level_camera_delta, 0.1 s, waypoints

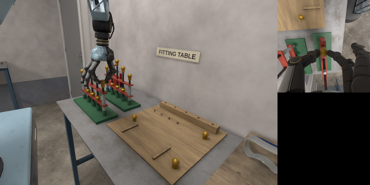R -184 231 766, -4 100 -3, -84 -5 -55, 19, tips 0 -22 174, 30 95 176, 0 20 177, -30 95 176. Camera 466, 1 36 93, 100 -4 0

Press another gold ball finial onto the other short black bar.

R500499500500500500486t500530485i500500500m500454472r500500500
